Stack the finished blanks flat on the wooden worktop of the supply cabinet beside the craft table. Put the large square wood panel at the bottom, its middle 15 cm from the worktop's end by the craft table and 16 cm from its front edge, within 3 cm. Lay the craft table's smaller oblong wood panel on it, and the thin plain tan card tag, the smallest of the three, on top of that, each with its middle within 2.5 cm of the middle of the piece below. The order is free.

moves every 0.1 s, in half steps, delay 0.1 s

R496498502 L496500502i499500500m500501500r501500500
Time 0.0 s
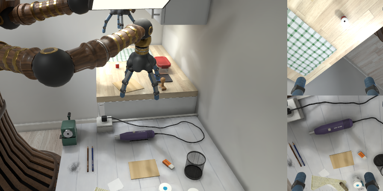C530 R503625489501599514565510425195t500390679i609500679m500609679r391500679e439563396 L466599636500600500518500402195t500610679i610500679m500390679r390500679e425542541

L497502497501504499500t500494500i494500500m500506500r506500500
R499498501 L498504493503508494500t500488500i488500500m500512500r512500500
L499510486505514488500t500489500i488500500m500512500r512500500
L499516477508520485500t500491500i489500500m500511500r511500500
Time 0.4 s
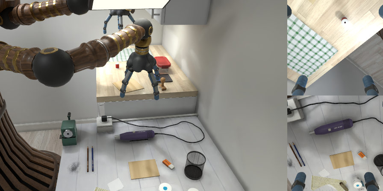C530 R503625489501599514565510425195t500390679i609500679m500609679r391500679e439563396 L466600635503600502514501401181t500601679i600500679m500400679r400500679e424542539

L500518470510524482500t500494500i489500500m500511500r511500500
L501520469510526480500t500495500i489500500m500511500r511500500
L503522470510528480500t500495500i496500500m500504500r504500500e479502449
L501522472510528480500t500493500i496500500m500504500r504500500e479504452
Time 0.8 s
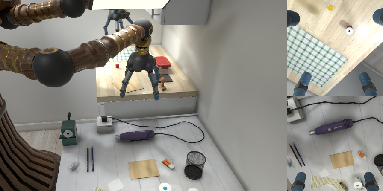C530 R503625489501599514565510425195t500390679i609500679m500609679r391500679e439563396 L468604628518598507495508400160t500592679i587500679m500413679r413500679e420543527

L500522470510528480500t500500501i494500500m500506500r506500500e481510456
L500524470510528480500t500489501i475500499m500525499r525500499e481514456
L501522469512526481500t500498500i500500499m500501500r501500500e481516459
L501520466510526480500t500493499i497500500m500503500r503500500e481514461
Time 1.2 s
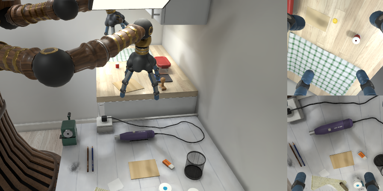C530 R503625489501599514565510425195t500390679i609500679m500609679r391500679e440563396 L469609621535593509476519405138t500584680i573500679m500427679r427500679e415544516

L502520459510528480500t500502499i513500500m500487500r487500500e480514463
L503518455510528480500i507500500
L505516450510528480500
L506516446510528480500
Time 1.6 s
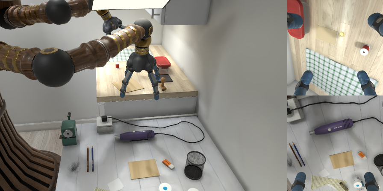C530 R503625489501599514565510425195t500390679i609500679m500609679r391500679e440563396 L471613611550586508460532414148t500584679i583500679m500416679r416500679e410547506

L507514439510526480500e471522458
L508512434510526480500
L508514432509528481500
L509514433509528481500
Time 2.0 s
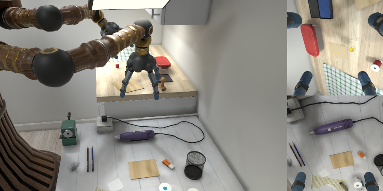C530 R503625489501599514565510425195t500390679i609500679m500609679r391500679e440563397 L474616597564577503449546427150t500585679i584500679m500415679r415500679e403552496

L512520427509530484500e471538463
L513532423510530492500e470534465
L512544430507524507500
L510552447504516522500
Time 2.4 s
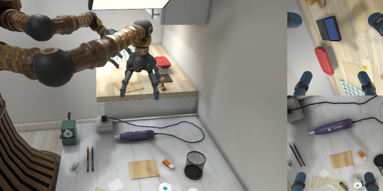C530 R503625489501599514565510425195t500390679i609500679m500609679r391500679e440563397 L478622580569572494438555444150t500585679i584500679m500415679r415500679e396560487

L508554464503508532500
L506554476503502535500
L506550478502500537500e515508513
L506548478502500537500e519506517
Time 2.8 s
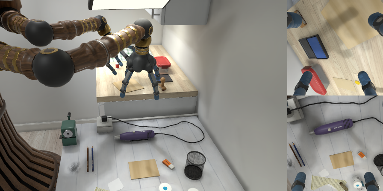C530 R503625489501599514565510425195t500390679i609500679m500609679r391500679e440563397 L480635572550587493424539448150t500585679i584500679m500415679r415500679e395565485

L505546480502502534500e521512519
Re502502504 L503544481502502531500e522518520
L504534487501500525500e524518519
Re503508506 L502522491501500517500e516514512
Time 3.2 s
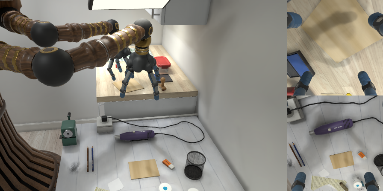C530 R503625489501599514565510425195t500390679i609500679m500609679r391500679e440562397 L480646567526596494416519449150t500585679i584500679m500415679r415500679e398567489

L498510496500500508500
L496504499500500503500
hold
hold
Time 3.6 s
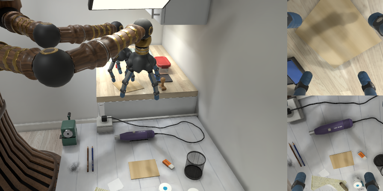C530 R503625489501599514565510425195t500390679i609500679m500609679r391500679e440563397 L481648566520598494415515449150t500585679i584500679m500415679r415500679e400568490

hold
hold
hold
L497498503
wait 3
L503506497502500507500
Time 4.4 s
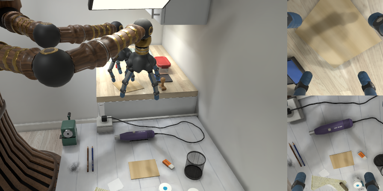C530 R503625489501599514565510425195t500390679i609500679m500609679r391500679e440563397 L481648566520598494415515449150t500585679i584500679m500415679r415500679e400569490

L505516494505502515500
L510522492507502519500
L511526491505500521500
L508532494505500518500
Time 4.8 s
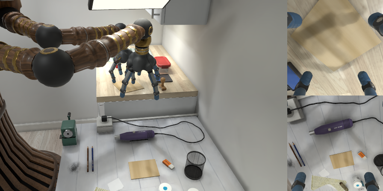C530 R503625489501599514565510425195t500390679i609500679m500609679r391500679e440563397 L482652565511599497414508450150t500585679i584500679m500415679r415500679e402571492

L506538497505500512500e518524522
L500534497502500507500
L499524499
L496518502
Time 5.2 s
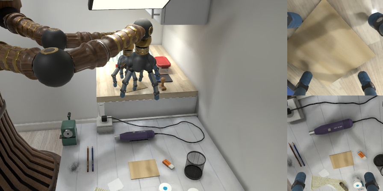C530 R503625489501599514565510425195t500390679i609500679m500609679r391500679e440563397 L483659563500600500413500450150t500585679i584500679m500415679r415500679e405576496

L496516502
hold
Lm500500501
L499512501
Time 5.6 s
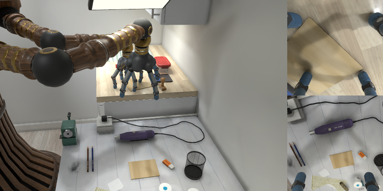C530 R503625489501599514565510425195t500390679i609500679m500609679r391500679e440563397 L483661563502600501413503450150t500585679i584500679m500415678r415500679e404578495

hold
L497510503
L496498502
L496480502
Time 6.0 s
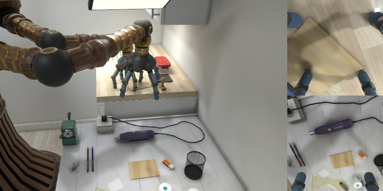C530 R503625489501599514565510425195t500390679i609500679m500609679r391500679e440563397 L483661564502600501413503450150t500585679i584500679m500416678r415500679e404578495

L499454501
L502436504497500500500e512464511
L514438515495502490500e515458513
L528452528495502482500
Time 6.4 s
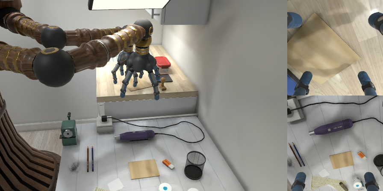C530 R503625490501599514565510425195t500390679i609500679m500609679r391500679e440563397 L484651564502600500413502451150t500585679i584500679m500415679r415500679e404573495

L537474533495502479500
L537490531495502479500
L527500524496502483500
L515500513497502489500
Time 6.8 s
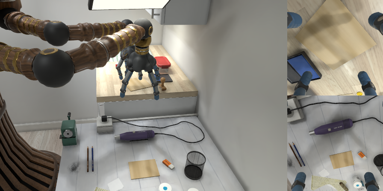C530 R503625490501599514565510425195t500390679i609500679m500609679r391500679e440563397 L493647571517598496413513452150t500585679i584500679m500415679r415500679e407568499

L505498507
hold
hold
hold
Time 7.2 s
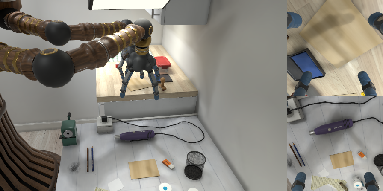C530 R503625489501599514565510425195t500390679i609500679m500609679r391500679e440563397 L495646572520598495413515452150t500585679i584500679m500415679r415500679e408568500

L501510501502500507500
L506522500504500514500
L507530498505500518500e520520529
L507532498505500521500
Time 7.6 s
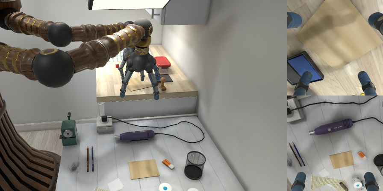C530 R503625489501599514565510425195t500390679i609500679m500609679r391500679e440563397 L495650571513599497413510452150t500585679i584500679m500415679r415500679e410570502

L504538498505500518500
L501546501504500514500
L500534500
L499524501
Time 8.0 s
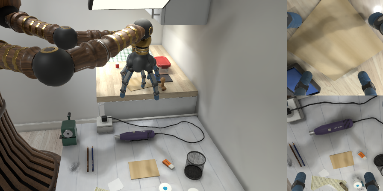C530 R503625489501599514565510425195t500390679i609500679m500609679r391500679e440562396 L496659571500600500412500452150t500585679i584500679m500415679r415500679e413576508

L497516500
L497514500
hold
hold
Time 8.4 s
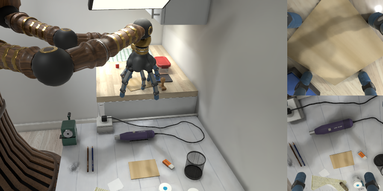C530 R503625489501599514565510425195t500390679i609500679m500609679r391500679e440562396 L497662571501600500412501453151t500585679i584500679m500415679r415500679e413579508

Lr501500500
hold
Lt500497500i497500501m500502500r504500501
L496504502t500491500i491500501m500508500r509500501
L496500502t500488500i488500501m500512500r513500501
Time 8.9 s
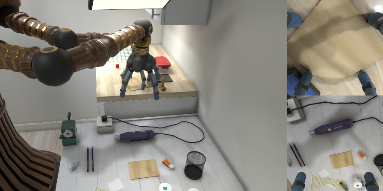C530 R503625489501599514565510425195t500390679i609500679m500609679r391500679e440562397 L497662571501600500412501452150t500585679i584500679m500415679r415500678e413579508

Lt500495500i488500500m500512500
Lt500506500i502500500m500498500r512500500
Lt500502500i497500500m500504500r503500500
Lt500496500i492500500m500509500r508500500
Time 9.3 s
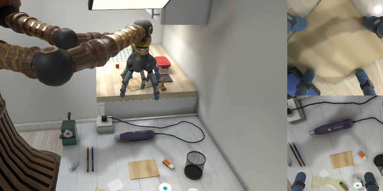C530 R503625489501599514565510425195t500390679i609500679m500609679r391500679e440562397 L497661571501600500412500453135t500578679i577500679m500424679r424500679e413578508

L497504500t500490499i487500499m500514499r510500499
L497504500t500490499i486500499m500514499r513500499
Li487500499m500513499r512500499
hold
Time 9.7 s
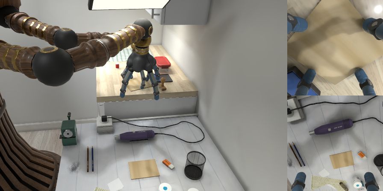C530 R503625489501599514565510425195t500390679i609500679m500609679r391500679e440562396 L497661571501600500412501453126t500572678i574501679m499427679r427501679e413578508

L494502500
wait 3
L496490502
L493478502500502500500
L482462502500508500500t500497500
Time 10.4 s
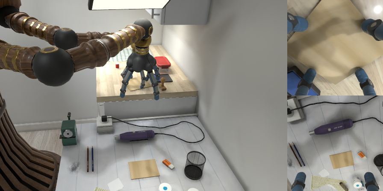C530 R503625489501599514565510425195t500390679i609500679m500609679r391500679e440562396 L497660571500600500412500453124t500572678i574502679m499428679r427502679e413578508

L463454502500516500500
L438468503500524500500e480482468
L415490504499530501500e471492460
L414508506499530501500e473512467
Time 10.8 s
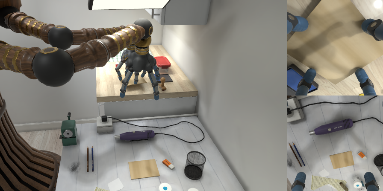C530 R503625489501599514565510425195t500390679i609500679m500609679r391500679e440563396 L486653571501600500406501466124t500572678i574502679m499428679r427502679e410574502

L430520506501526501500e474516472
L458532505501516501500
L485534502
L497526503
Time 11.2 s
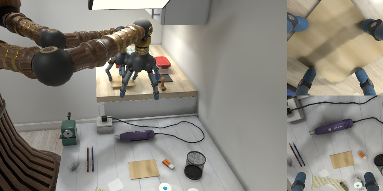C530 R503625489501599514565510425195t500390679i609500679m500609679r391500679e440562397 L474658572501600500402501482124t500572678i574502679m499428679r427502679e404576495

L499518501
hold
L496502502
hold
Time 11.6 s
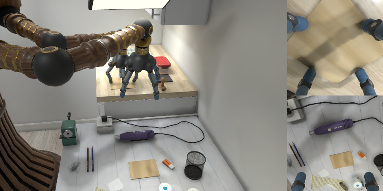C530 R503625489501599514565510425195t500390679i609500679m500609679r391500679e440562397 L474661572501600500402501482124t500572678i574502679m499428679r427502679e404579495

hold
Rt500502499i498500499m500498499r502500499
Rt500515504i495500500m500482505r518500505
Rt500521506i494500501m500480505r520500505
Rt500521505i492500501m500480504r520500504
Rt500514502i492500501m500483502r520500503
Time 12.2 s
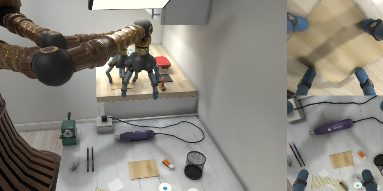C530 R503625489501599514565510425173t500403682i605500679m500596682r404500682e440562397 L474661572500600500402500482124t500572678i574502679m499428679r427502679e404579495

Rt500509500i493500500m500486501r520500502
Rt500508500i493500500m500488500r520500501
Rt500509499i493500500m500491499r520500500
Rt500509499i493500500m500493499r520500499
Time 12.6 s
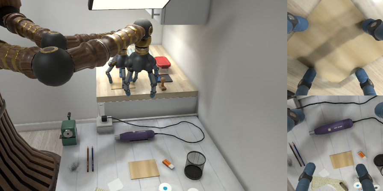C530 R503625489501599514565510425138t500420684i595500680m500578684r428500685e440562397 L474661572500600500402500482124t500572678i574502679m499428679r427502679e404579495

Rt500510498i493500500m500493499r519500498
Rt500511497i494500499m500493498r519500497
Rt500511496m500494498r519500496
Rt500508497m500495498r519500495
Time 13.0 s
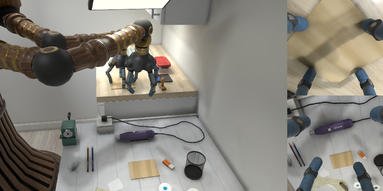C530 R503625489501599514565510425116t500433682i587500679m500568683r451500683e440562397 L474661572500600500402500482124t500572678i574502679m499428679r427502679e404579495

Rm500495498r518500494
R496496502m500495498r518500493
R494496503r517500492
Rm500498499r517500491
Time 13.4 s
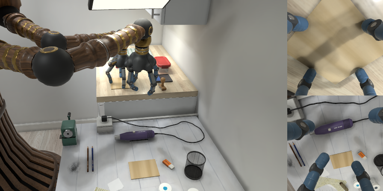C530 R503625489501599514565510425101t500440679i585500679m500562680r474500677e440562396 L474661572500600500402500482124t500572678i574502679m499428679r427502679e404579495

Rr516500490
Rr515500490
Rr514500489
R497506497500502497500r514500488 Lt500498500i489498499m501509499r510498499
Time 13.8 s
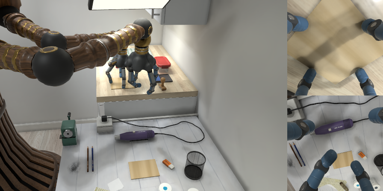C530 R503625490501599514565510425099t500440679i585500679m500560679r493500665e440562396 L474661572500600500402500482124t500572678i574502679m499428679r427502679e404579495

R497520492501506493500r513500488 Lt500505501i498498501m501500501r500498501
R496536483504510490500r512500487 L496500502t500512500i509498500m500489500r490498500
R496546478504512487500r511500486 L497498500t500514500i512498500m500485500r486498500
R496552475505512486500r511500486 L499490501t500512499i514499499m500484499r485499499
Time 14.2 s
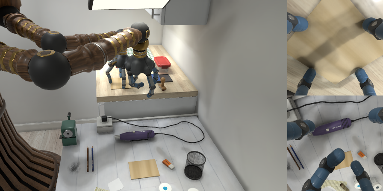C530 R503630487506599515562508422099t500440679i585500679m500560679r510500651e437565392 L474661572500600500402500482131t500577679i575501679m500427679r426501679e404579495

R496552475506512484500r510500486 L497474503t500505500i507499500m500492500r492500500
R494552473503514484500r509500485 L496452504t500501500i502500500m500498500r498500500
R494550473503514484500r508500485 L496430504e506462503
R496550472503512484500r505500488 L493422526498500496500e512456511
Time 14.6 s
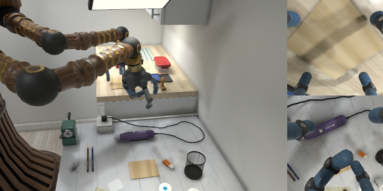C530 R504642481519597517555504417099t500440679i585500679m500560679r522500633e431572383 L474655572500600500402500482156t500588679i587500679m500412679r412500679e404576495

R497550470505512483500r502500490 L486434557498500487500e516462518
R496548469506514484500r500500493 L479454586498500482500e526472528
R495546463505514486500r500500494 L477470600496500478500e533484541
R498540460503514484500r499500494e478520486 L476478605496500478500e538486550
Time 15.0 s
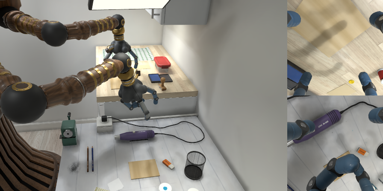C530 R504653474531593518546502411099t500440679i585500679m500560679r526500620e424580375 L472642583509600499402509482154t500587679i587500679m500413679r413500679e407568498

R496542459503514484500e457550470 L474486606497500476500e537488558
R496538456505512483500 L474484606497500476500e542486564
R496536451505512486500r500500499 L473482605497498476500e543488574
R497530449505512486500 L474482603497498476500e544488583
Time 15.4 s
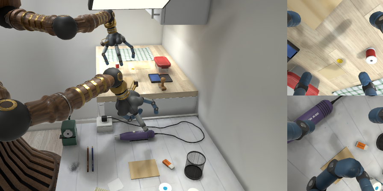C530 R504662465544588517537500407099t500440679i585500679m500560679r526500614e414590367 L467637606527596496405526482154t500587679i587500679m500413679r413500679e415564511

R497526449503512484500 L474484606497500476500e543488587
R497526449502512486500 L473486605497500476500e540492596
R497526449504512487500 L474484606497500476500e536490603
R497528449504512487500 L476484605497500476500e533490610
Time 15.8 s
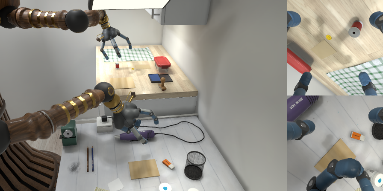C530 R505669453554582515528499404099t500440679i585500679m500560679r526500613e402599361 L462634629544590494411542481154t500587679i587500679m500413679r413500679e425561530

R497532449502510489500 L474484603495498476500e527494616
R499532450501508490500 L474484606495498476500e521492624
R498536455501506493500 L474486606497500476500e512494627
R499536456501504496500 L474484606497500476500e505492623
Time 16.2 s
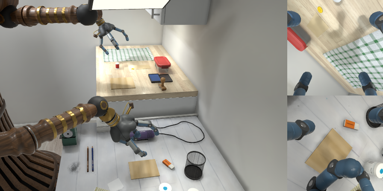C530 R505676442562577513521500402099t500440679i585500679m500560679r526500613e390607357 L458630652559580491420557479154t500587679i587500679m500413679r413500679e431558557

R498542458500504497500 L473484605497500476500e498496622
R498538466500502497500 L475484599497500476500e490496618
R499528475 L476486592496498478500e480470614
R498518485 L480490576498498482500e477466597
